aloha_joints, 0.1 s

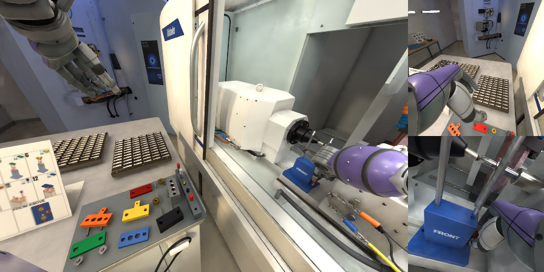R joints 95 33 -121 54 60 -53 107, 638 -365 974, 18 3 -98, 51 -86 7, 5, tips 15 33 124, 16 61 125, 7 45 63, -10 43 56. L joints 17 126 23 123 93 -86 125, 365 341 1387, 48 -13 -87, -26 -97 0, 52, tips 15 -13 124, 21 -80 126, 4 -80 125, -12 -81 122. Torso joints 538. Base. Head 15 31. Camera 92 23 1457, 83 22 -52, 25 -97 0
[0.302, 2.207, 0.404, 2.152, 1.625, -1.506, 2.176, 0.54, 0.015, -0.013, 0.124, 0.021, -0.080, 0.126, 0.004, -0.080, 0.125, -0.012, -0.081, 0.122, 1.649, 0.570, -2.113, 0.940, 1.042, -0.931, 1.865, 0.05, 0.015, 0.033, 0.124, 0.016, 0.061, 0.125, 0.007, 0.045, 0.063, -0.010, 0.043, 0.056, 0.538, 0.000, 0.000, 0.000, 0.257, 0.541]

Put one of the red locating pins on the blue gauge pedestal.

[0.301, 2.207, 0.404, 2.151, 1.625, -1.506, 2.176, 0.54, 0.015, -0.013, 0.124, 0.021, -0.079, 0.126, 0.004, -0.080, 0.125, -0.012, -0.080, 0.122, 1.649, 0.567, -2.114, 0.937, 1.039, -0.930, 1.868, 0.00, 0.016, 0.043, 0.121, 0.017, 0.050, 0.121, 0.007, 0.045, 0.063, -0.010, 0.043, 0.056, 0.538, 0.000, 0.000, 0.000, 0.257, 0.541]
